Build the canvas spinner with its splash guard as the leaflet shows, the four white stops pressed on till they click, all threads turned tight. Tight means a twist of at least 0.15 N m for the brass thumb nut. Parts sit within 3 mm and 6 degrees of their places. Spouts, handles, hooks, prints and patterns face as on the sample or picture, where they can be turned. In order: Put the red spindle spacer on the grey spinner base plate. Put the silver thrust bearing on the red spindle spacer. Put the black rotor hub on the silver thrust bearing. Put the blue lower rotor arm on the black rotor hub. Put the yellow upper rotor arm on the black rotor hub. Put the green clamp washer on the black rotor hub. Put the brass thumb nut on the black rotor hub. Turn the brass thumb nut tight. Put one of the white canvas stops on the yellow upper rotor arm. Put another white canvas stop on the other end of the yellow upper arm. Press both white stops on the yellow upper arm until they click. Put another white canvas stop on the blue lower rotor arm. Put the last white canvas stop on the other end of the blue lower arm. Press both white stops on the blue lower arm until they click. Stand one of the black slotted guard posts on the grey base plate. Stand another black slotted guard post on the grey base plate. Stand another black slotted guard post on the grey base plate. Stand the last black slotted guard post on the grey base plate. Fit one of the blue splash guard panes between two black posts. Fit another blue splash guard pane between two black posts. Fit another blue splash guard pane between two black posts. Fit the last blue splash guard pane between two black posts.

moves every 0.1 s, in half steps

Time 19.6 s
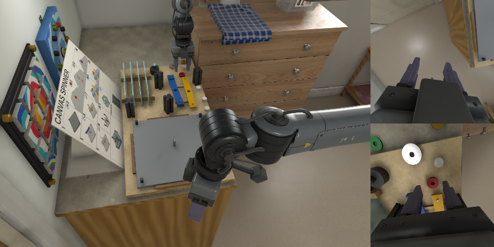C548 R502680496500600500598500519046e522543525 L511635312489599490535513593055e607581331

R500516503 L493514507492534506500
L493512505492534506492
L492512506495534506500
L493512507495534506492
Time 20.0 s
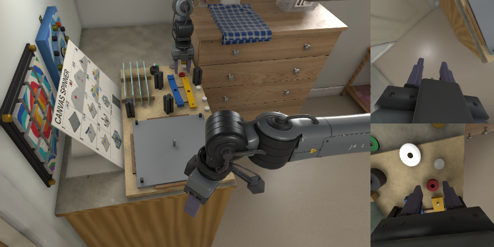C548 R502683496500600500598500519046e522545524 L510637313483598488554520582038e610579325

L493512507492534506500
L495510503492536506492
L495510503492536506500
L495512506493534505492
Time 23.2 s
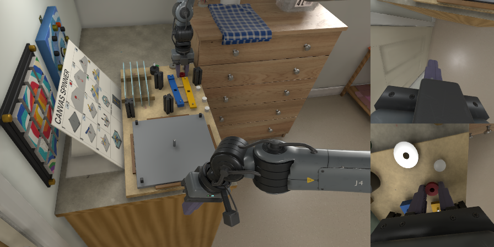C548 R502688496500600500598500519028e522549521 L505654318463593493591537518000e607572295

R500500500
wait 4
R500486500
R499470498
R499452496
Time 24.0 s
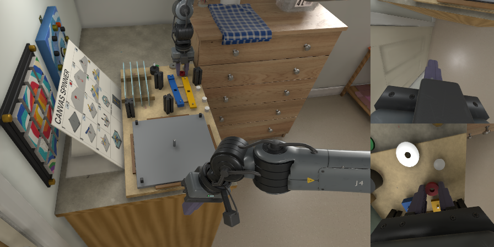C548 R502685496500600500598500519028e522546523 L505654318463593493591537518000e607572295

R500440486
R498440472
R496446456
R497460433
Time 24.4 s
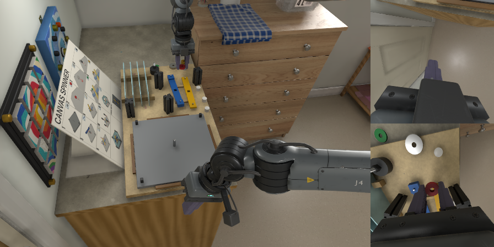C548 R502672490500600500598500519028e522538527 L505654318463593493591537518000e607572295

R496474415e484516487
R493484400e478534476
R491490394e478548469
R494492391e478556462
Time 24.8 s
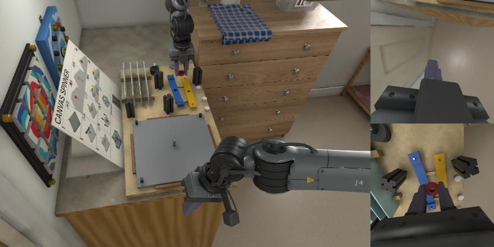C548 R501667469500600500598500519028e518545523 L505654318463593493591537518000e606572295

R493490390e477558453
R493490390
R493492390
R493492390
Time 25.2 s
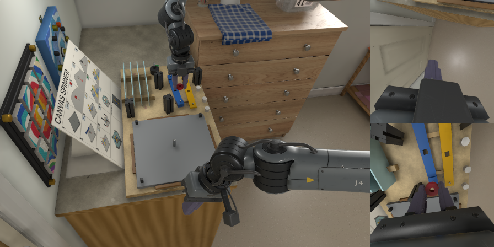C548 R500665448500600500598500519028e513558511 L505654318463593493591537518000e606572295

R493490393
R494490391
R493490393
R493492390
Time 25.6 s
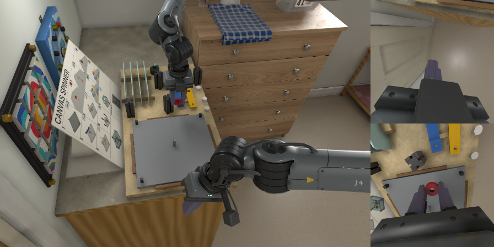C548 R498663424500600500598500519028e508570493 L505654318463593493591537518000e606572295

R493492393e473538396
R493492397
R494494404
R497510423
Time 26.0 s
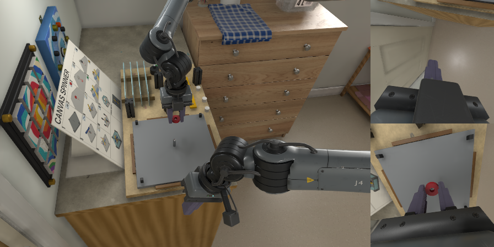C548 R497662400500600500598499519028e503578471 L505654318463593493591537518000e606572295

R496526446
R499542471
R501550487
R500544497
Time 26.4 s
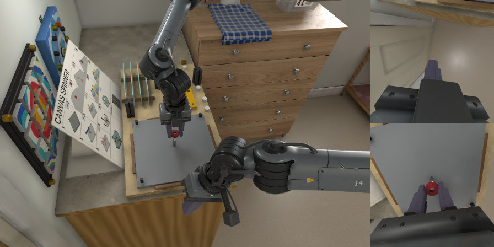C548 R497670390501600501598499519028e503579463 L505654318463593493591537518000e606572295

R500532500
R500518500
hold
hold
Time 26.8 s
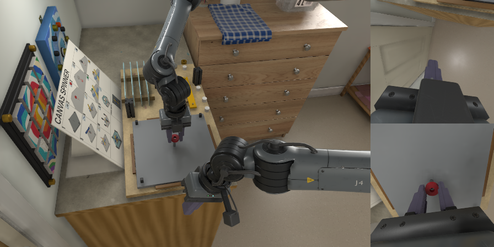C548 R497674389500600500598500519028e504579462 L505654318463593493591537518000e607572295

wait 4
R498500501
R497502500
hold
R499504498
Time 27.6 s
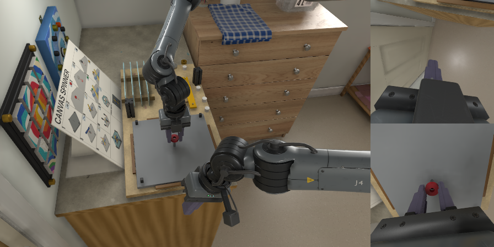C548 R496675389500600500598500519028e503579462 L505654318463593493591537518000e607572295

R500508500
R500510500
R500510500
R500510500
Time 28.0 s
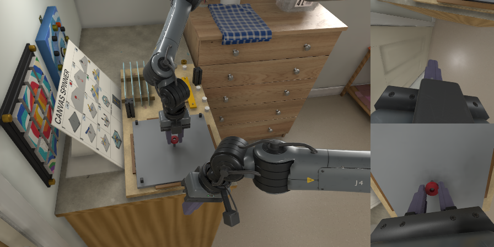C548 R496677389500600500598499519028e503580461 L505654318463593493591537518000e606572295

R500510500
R500510500
R500510500
R500510500
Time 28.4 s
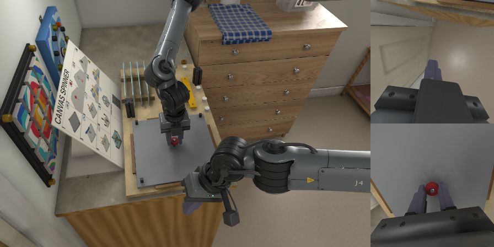C548 R496679389500600500598500519028e504580461 L505654318463593493591537518000e607572295

R500512500
R500512500
R500510500
R500510500
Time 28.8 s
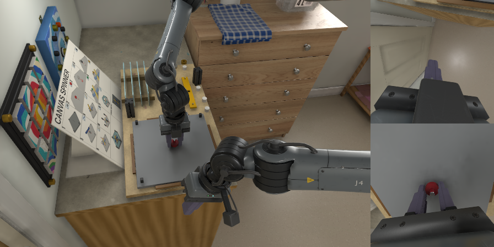C548 R496681390500600500598499519028e504580460 L505654318463593493591537518000e607572295

R500510500
R500510500
R500510500
R500508500
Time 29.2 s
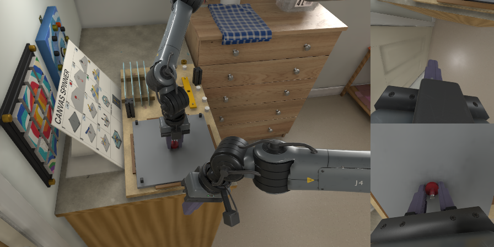C548 R496683389500600500598500519028e504580459 L505654318463593493591537518000e607572295

R500506500
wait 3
R500500500500500500514
hold
hold
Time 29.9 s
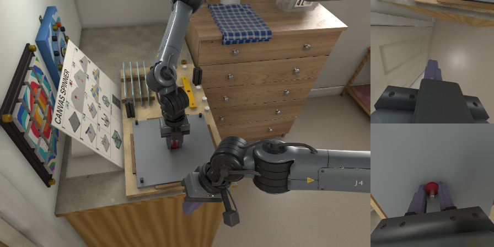C548 R496684389500600500598500519028e504580459 L505654318463593493591537518000e607572295

hold
hold
hold
hold
hold
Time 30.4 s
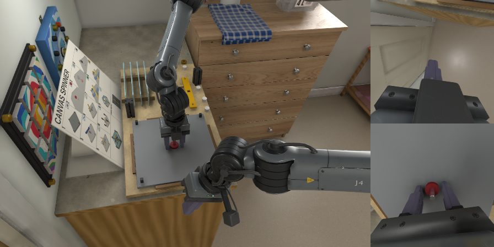C548 R496684389500600500598500519042e504580459 L505654318463593493591537518000e607572295

R500486500
R500470503
R499452506
R499440513
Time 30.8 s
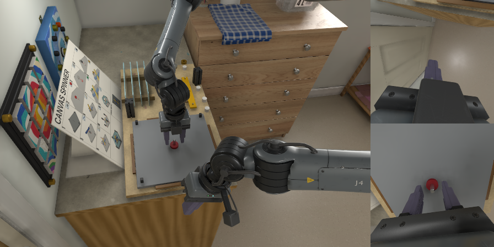C548 R496676390500600500598500519042e504580462 L505654318463593493591537518000e607572295

R498440526e494492533
R499446540 L500500500
R498458560
R499474574502500499503
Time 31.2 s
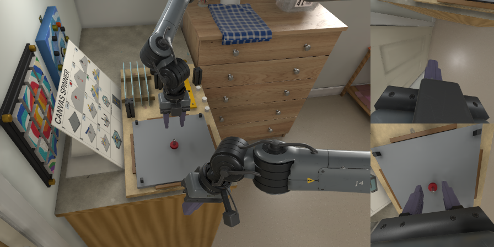C548 R496666399500600500598500519042e503577472 L505654318463593493591537518000e607572295

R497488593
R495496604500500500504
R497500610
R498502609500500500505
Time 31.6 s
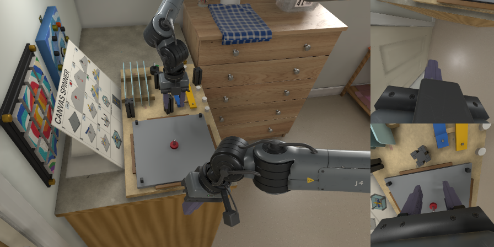C548 R495664424500600500598500519047e506570492 L505654318463593493591537518000e607572295

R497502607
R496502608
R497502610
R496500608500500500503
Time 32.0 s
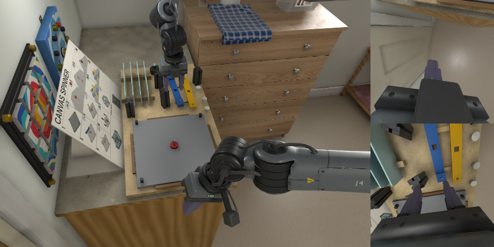C548 R494665448500600501598500519051e511558510 L505654318463593493591537518000e607572295

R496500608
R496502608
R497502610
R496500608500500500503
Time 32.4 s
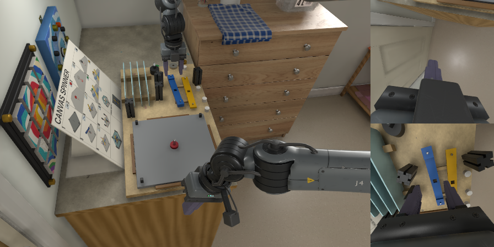C548 R493665469500600501598500519050e516545522 L505654318463593493591537518000e607572295

R495500607
R496502608
R497502607
R497504603500500500503
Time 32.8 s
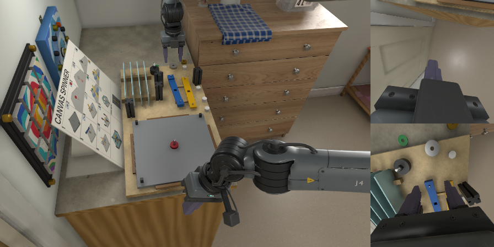C548 R491665496500600500598500519057e520535528 L505654318463593493591537518000e607572295

R497510586
R498518567
R499532550
R499542537e492524489
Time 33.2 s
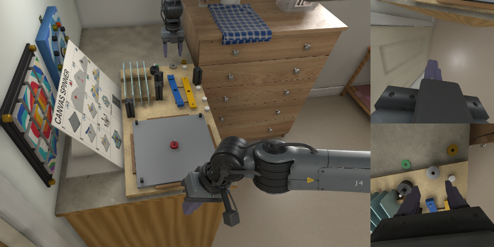C548 R491669509500600500598500519056e521533529 L505654318463593493591537518000e607572295

R502550523
R498550514
R499544506
R500532503
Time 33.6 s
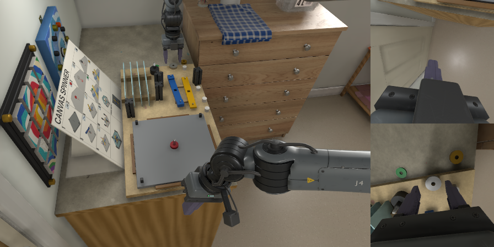C548 R491681513500600500598500519056e519542525 L505654318463593493591537518000e607572295

R500516500
R500506500
hold
hold
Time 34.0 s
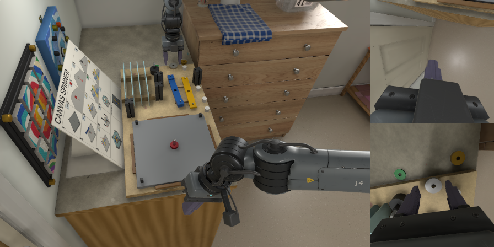C548 R491682513500600500598500519056e519544524 L505654318463593493591537518000e607572295

R503508498
R506518498498502501500
R504524499
R503522500
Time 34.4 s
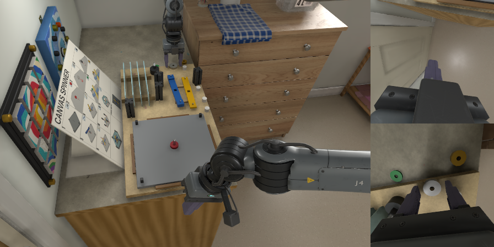C548 R492686513500600500598500518056e519546522 L505654318463593493591537518000e607572295

R500514500
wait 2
R498498501500500500460
R500500500500500500460
R500500500500500500460
